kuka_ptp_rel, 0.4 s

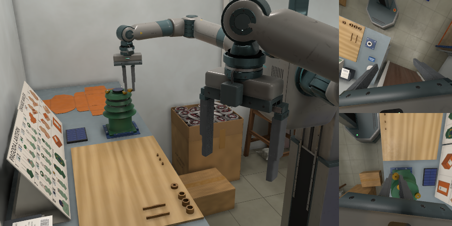R joints 114 78 -114 95 -85 89 -66, 518 -587 253, 0 1 -100, 99 -14 -1, 23. L joints 126 72 -100 106 -72 110 -111, 478 477 438, 0 0 -100, -55 84 0, 128. Torso joints 765. Base. Camera 748 1001 770, -24 -90 -38, -96 27 -2

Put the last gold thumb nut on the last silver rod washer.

R: PTP_REL {A1 -0.56, A2 -0.75, A3 0.35, A4 -10.50, A5 -0.06, A6 0.59, A7 -22.66}
R: GRIP(0.0)
